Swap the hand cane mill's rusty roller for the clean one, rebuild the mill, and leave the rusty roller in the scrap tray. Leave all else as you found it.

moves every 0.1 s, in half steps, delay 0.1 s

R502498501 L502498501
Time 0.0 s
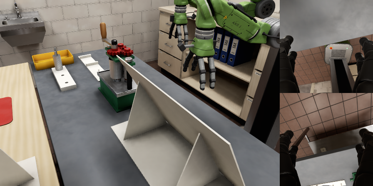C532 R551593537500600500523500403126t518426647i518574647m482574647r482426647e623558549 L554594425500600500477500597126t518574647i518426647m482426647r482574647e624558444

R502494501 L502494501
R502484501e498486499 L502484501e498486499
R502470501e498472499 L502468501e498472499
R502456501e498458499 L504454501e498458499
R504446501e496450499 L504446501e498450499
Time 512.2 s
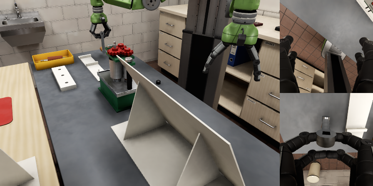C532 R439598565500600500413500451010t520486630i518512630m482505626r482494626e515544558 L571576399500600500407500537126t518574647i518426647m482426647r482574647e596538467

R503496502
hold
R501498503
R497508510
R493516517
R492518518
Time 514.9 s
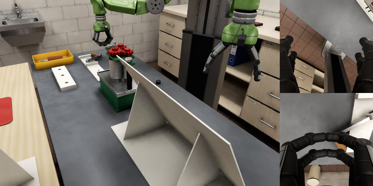C532 R443608558500600500413500451000t519495630i518504630m482505630r482495631e520549556 L571576399500600500407500537126t518574647i518426647m482426647r482574647e596538467

Rt500465519i500537521m500536520r500463520
Rt500445517i500558517m500558517r500442516
Rt500443507i500561508m500558508r500442508
Rt499463498i500541497m500538498r500462498
Rt499483496i500521495m500521495r500479495
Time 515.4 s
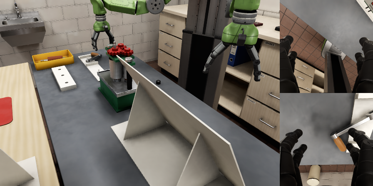C532 R443608558500600500413500451117t519432649i518565650m482564650r482436650e520549556 L571576399500600500407500537126t518574647i518426647m482426647r482574647e596538467

Rt500494498i500509497r500490497
Rt500497499
hold
Rt500501500i500499500m500499500r500501500
R495500497500512500500t500512500i500493500m500493500r500507500
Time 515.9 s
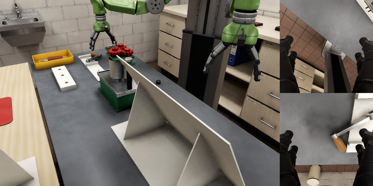C532 R443608558500600500413500451126t518425647i518574647m482574647r482426647e520549556 L571576399500600500407500537126t518574647i518426647m482426647r482574647e596538467

R489502491500528500500t500513500i500488500m500488500r500512500
R479506484500546500500t500511500i500489500m500489500r500511500
R473508480500558500500t500507500i500489500m500489500r500510500
R469508478499566502500t500506500i500489500m500489500r500511500
R469508478499568502500i500489500m500489500r500511500
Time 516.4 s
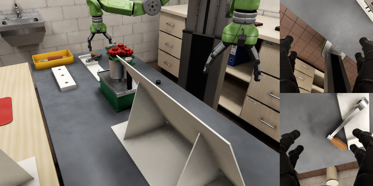C532 R438610554501600500401501485101t518441647i518559647m482559647r482441647e515551556 L571576399500600500407500537126t518574647i518426647m482426647r482574647e596538467

R471508479500568500500t500505500i500489500m500489500r500511500
R472508477500566500500t500506500i500489500m500489500r500511500
R477506480499556502500t500508500i500489500m500489500r500511500
R480504486499544502500t500508500i500489500m500488500r500511500
R489502491499526502500t500509500i500488500m500488500r500511500
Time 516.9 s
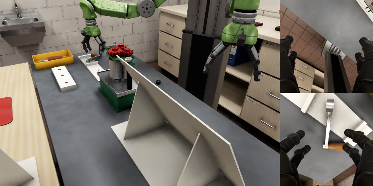C532 R430612548501600500409500541075t518451647i518542647m482542647r482457647e507553555 L571576399500600500407500537126t518574647i518426647m482426647r482574647e596538467

Rt500509500i500488500m500488500r500512500
Rt500508500i500488500m500488500r500512500
R503498502500500500500t500510500i500487500m500487500r500513500
Rt500512500i500494500m500494500r500507500
Rt500512500i500494500m500494500r500506500
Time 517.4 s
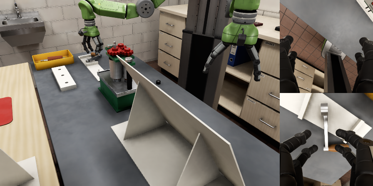C532 R429612547500600500413500548044t518464647i518525647m482525647r482474647e506553554 L571575399500600500407500537126t518574647i518426647m482426647r482574647e596538467

Rt500513500i500496500r500504500
Rt500505498i500490497m500490497r500510497
Rt500502500i500498500m500498500r500502500
Rt500502499i500498499m500498499r500502499
Rt500499501i500502501m500502501r500498501
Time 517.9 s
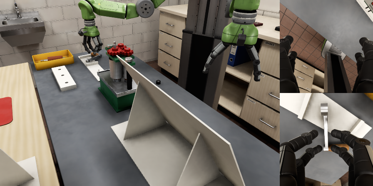C532 R429612547500600500412500548025t518477646i518518646m482518646r482482646e506553554 L571576399500600500407500537126t518574647i518426647m482426647r482574647e596538467

Rt500504500
Rt500508497i500489496m500489496r500512496
Rt500501500i500501500m500501500r500499500
Rt500500501
Rt500498502i500506502m500506502r500494502
R502510501496500502500
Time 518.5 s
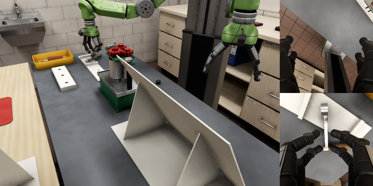C532 R429612547500600500412500548022t518480647i518518646m482518646r482482646e506553554 L571576399500600500407500537126t518574647i518426647m482426647r482574647e596538467

R502526501493500505500t500501500
R503534502
R501530503495500504500
R501526503
R502526501
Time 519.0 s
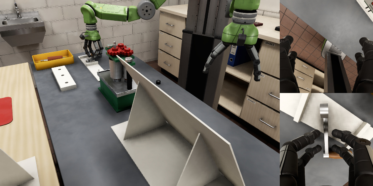C532 R429619547498600495412500548022t518481647i518519646m482519646r482481646e507556555 L571576399500600500407500537126t518574647i518426647m482426647r482574647e596538467

R502518501
hold
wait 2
Rt500504500i500497500m500497500r500504500
Rt500505500i500496500m500496500r500505500
Rt500505500i500496500m500496500
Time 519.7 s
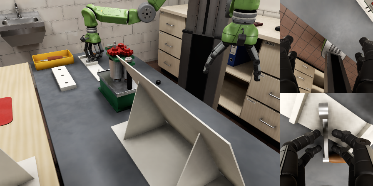C532 R429622547497600495412500548021t518482647i518518646m482519646r482482647e508560555 L571575399500600500407500537126t518574647i518426647m482426647r482574647e596538467

Rt500505500i500496500m500496500r500505500
Rt500505500i500496500m500496500r500505500
Rt500505500i500496500m500496500r500505500
Rt500506500i500495500m500496500r500505500
Rt500501500i500501500m500495500r500501500
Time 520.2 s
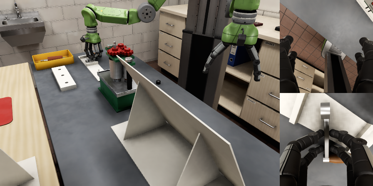C532 R429622547497600495412500548007t518490647i518513647m482512647r482489647e508560555 L571576399500600500407500537126t518574647i518426647m482426647r482574647e596538467

Rt500508496i500489495m500489495r500511495
Rt500518490i500474486m500475487r500525486
Rt500527483i500463476m500464476r500537475
Ri500463476m500464476r500537475
hold
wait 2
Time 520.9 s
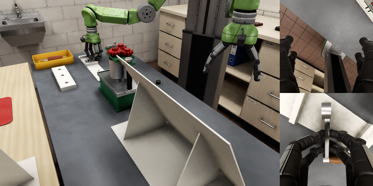C532 R429622547497600495412500548003t518492646i518511646m482510646r482491646e508560555 L571575399500600500407500537126t518574647i518426647m482426647r482574647e596538467

Rr500535476
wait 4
R503484502500498500500
R507472508500496500500
R514474524502490501500
R525486540503484499500
R531494550501482498500
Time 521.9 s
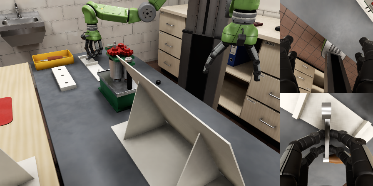C532 R430619549497600496411499545003t518493646i518511646m482510646r482491646e509559555 L571576399500600500407500537126t518574647i518426647m482426647r482574647e596538467

R530498552501482498500
R529500549503480499500
R527504545504482498500
R521512533504488498500
R511520518503494499500
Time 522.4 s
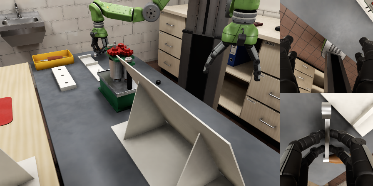C532 R438619562499600496404500529003t518493646i518511646m482510646r482491646e515559558 L571575399500600500407500537126t518574647i518426647m482426647r482574647e596538467

R506520506503498499500
R503514502
R502508501502500501500
hold
hold
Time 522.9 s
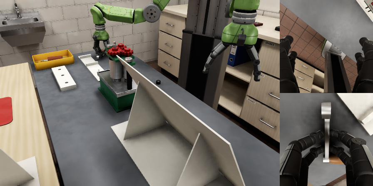C532 R439623564499600498404500527003t518492646i518511646m482510646r482491646e516560558 L571576399500600500407500537126t518574647i518426647m482426647r482574647e596538467

hold
Rt500513493i500480490m500480490r500519490
Rt500501500i500499500m500499500r500501500
Rt500499500i500501500m500501500r500499500
Rt500499500i500501500m500501500r500499500
Rt500499499i500501499m500501499r500499499
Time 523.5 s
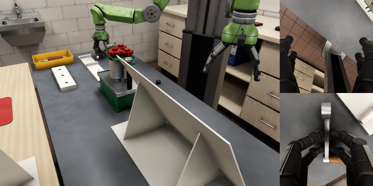C532 R439623564499600499404500527007t518490647i518513646m482512646r482489646e516560558 L571576399500600500407500537126t518574647i518426647m482426647r482574647e596538467

Rt500498499i500502499m500502499r500498499
Rt500490500i500509500m500509500r500491500
Rt500485500i500515500m500515500r500485500
Rt500484501i500514501m500515501r500484501
Ri500508501m500509501
hold
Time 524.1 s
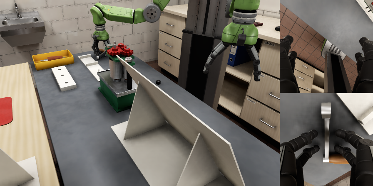C532 R439623564499600499404500527039t518473647i518528646m482528646r482473646e516560558 L571576399500600500407500537126t518574647i518426647m482426647r482574647e596538467

Ri500501500r500498500
Rm500501500
hold
R502488501
R502468501e498506499 Le500498500
R501458503503494499500
R499464506503484499500
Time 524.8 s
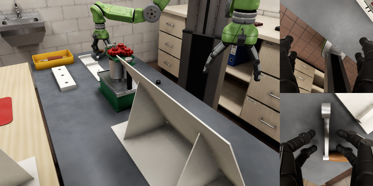C532 R439620564499600499404499527042t518471647i518529647m482529647r482471646e516561558 L571575399500600500407500537126t518574647i518426647m482426647r482574647e596538467

R496474511501468498500
R492486518501454498500
R490492522500444500500
R489494524500440500500
R489494524500438500500
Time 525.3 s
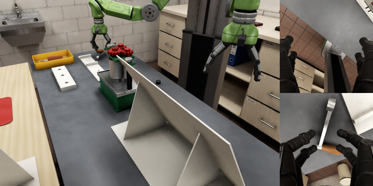C532 R437614568500600500400500494042t518471647i518529647m482529647r482471646e514559558 L571576399500600500407500537126t518574647i518426647m482426647r482574647e596537467

R490492522500438500500
R490492522500438500500
R490492522500438500500
R490494522500438500500
R489494524500438500500
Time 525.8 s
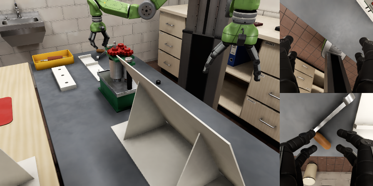C532 R434613573500600499419500441042t518471647i518529647m482529647r482471646e510556560 L571575399500600500407500537126t518574647i518426647m482426647r482574647e596537467

R489494524500438500500
R490492522502440501500
R491492520502446501500
R494496515500456500500
R497496510500472500500
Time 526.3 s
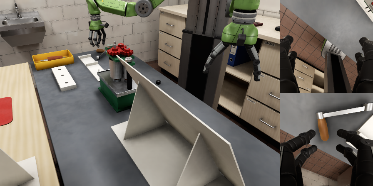C532 R431611579500600500465500406042t518471647i518529647m482529647r482471646e505553562 L571575399500600500407500537126t518574647i518426647m482426647r482574647e596537467

hold
hold
hold
R492516507t500505500i500495500m500495500r500505500
R482534511499502502500
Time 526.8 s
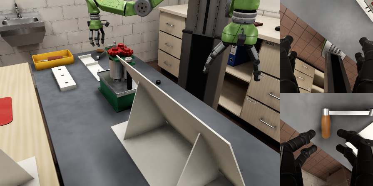C532 R430611580500600500473500404042t518471647i518529647m482529647r482471646e505553562 L571575399500600500407500537126t518574647i518426647m482426647r482574647e596537467

R480542511t500501500i500499500m500498500r500501500
R482542511499502502500t500508498i500489497m500489497r500511497
R489538507t500501500i500499500m500499500r500501500
R498532503
R503518499
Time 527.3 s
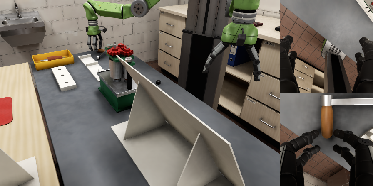C532 R425621582500600499472499404026t518479646i518521645m482520645r482480645e500555564 L571575399500600500407500537126t518574647i518426647m482426647r482574647e596537467

R504504500502502501500
hold
R502498501
Rt500503500i500498500m500497500r500502500
Rt500505500i500495500m500495500r500504500
